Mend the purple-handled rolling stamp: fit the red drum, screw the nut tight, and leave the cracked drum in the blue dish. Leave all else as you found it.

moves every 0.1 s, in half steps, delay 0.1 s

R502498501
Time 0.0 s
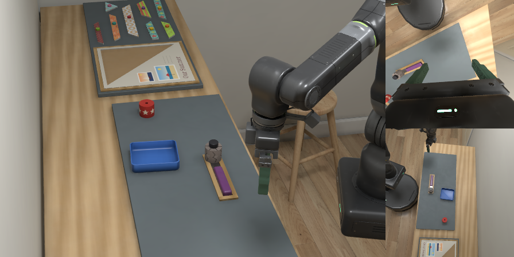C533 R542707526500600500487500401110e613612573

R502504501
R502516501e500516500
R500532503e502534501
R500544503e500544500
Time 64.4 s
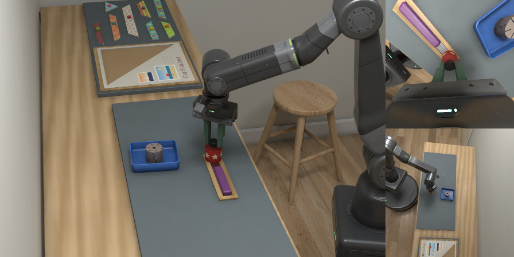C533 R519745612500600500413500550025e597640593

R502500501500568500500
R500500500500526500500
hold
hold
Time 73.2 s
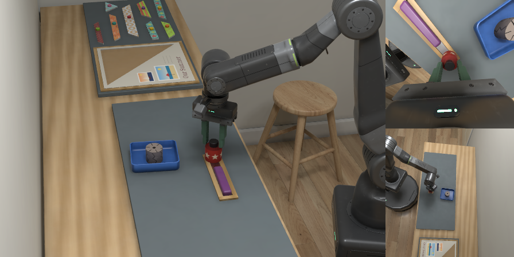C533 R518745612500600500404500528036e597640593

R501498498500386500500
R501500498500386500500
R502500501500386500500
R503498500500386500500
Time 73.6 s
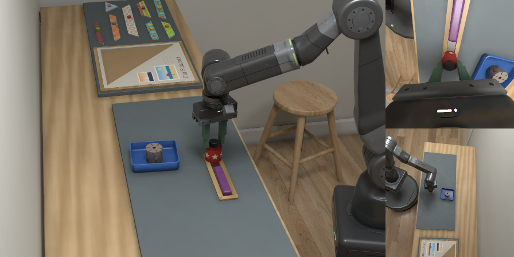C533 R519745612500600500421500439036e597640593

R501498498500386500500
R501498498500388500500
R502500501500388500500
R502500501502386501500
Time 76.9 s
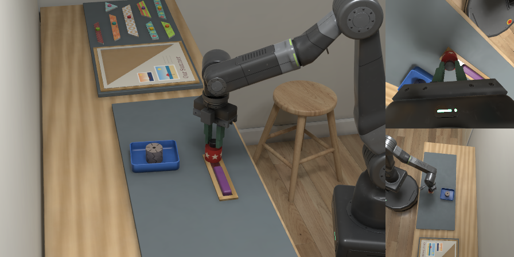C533 R519745612500600500567500426025e597640593

R501500498500614500500
R503500500500614500500
R503500500500614500500
R503500500500614500500
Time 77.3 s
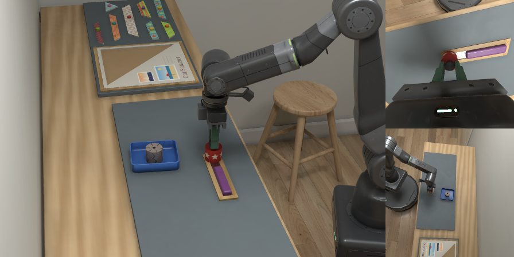C533 R519745612500600500489500401025e596640593

R501500498502614501500
R501500498502614501500
R501498498500612500500
R502500501500612500500
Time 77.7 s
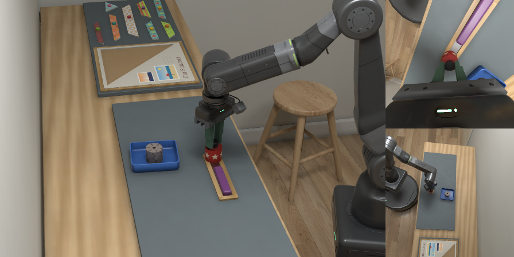C533 R519745612500600500419500442025e597640593

R502500501500614500500
R502500501500614500500
R502500501500614500500
R500498500500614500500
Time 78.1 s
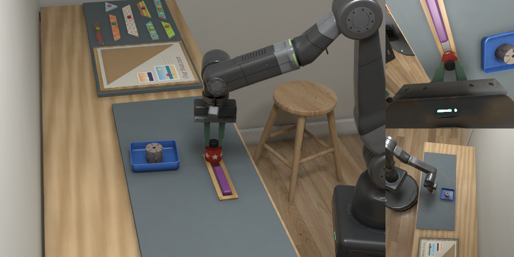C533 R519745612500600500402500521025e596640593

R500500500502614501500
R503500500502606501500
R503500500499566502500
R503498500499526502500
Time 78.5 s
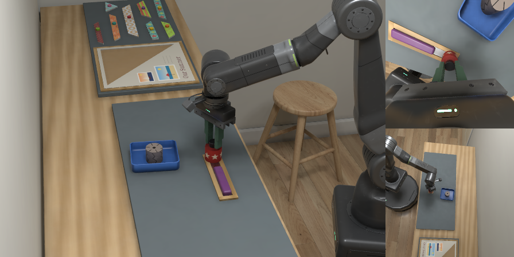C533 R519745612500600500445500584025e597640593

hold
R500498500500500500500
hold
hold
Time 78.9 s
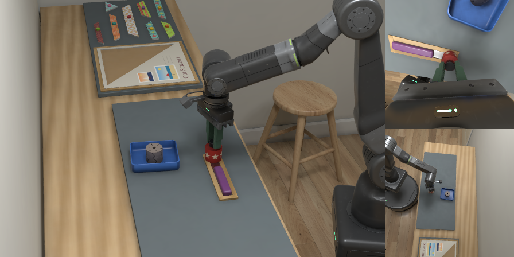C533 R519745612500600500449500586025e597640593

R503498500500500500511
hold
hold
hold
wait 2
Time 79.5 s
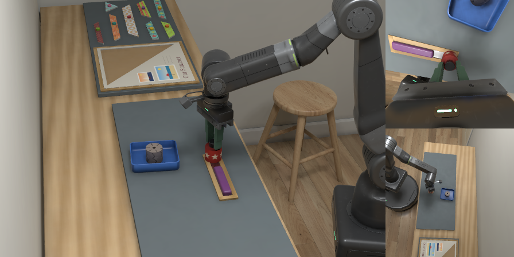C533 R519745612500600500449500586036e597640593

R500500500500486500500
R500500500500444500500
R503500500500406500500
R503498500500390500500
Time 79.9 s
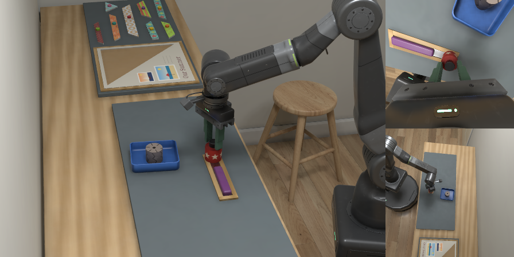C533 R518745612500600500428500569036e596640593

R503498500500386500500
R500498500500386500500
R502500501500386500500
R503500500500386500500
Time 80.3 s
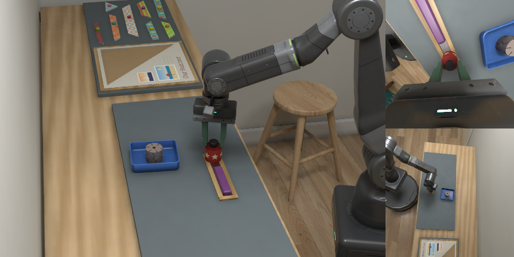C533 R518745612500600500400500504036e597640593

R503500500500386500500
R501498498500388500500
R500498500500388500500
R502498501500386500500
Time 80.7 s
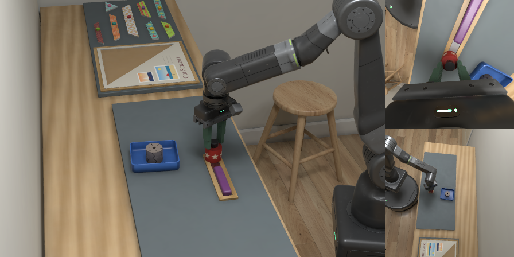C533 R519745612500600500430500428036e597640593

R503500500500386500500
R503500500500386500500
R501498498500386500500
R502498501500386500500
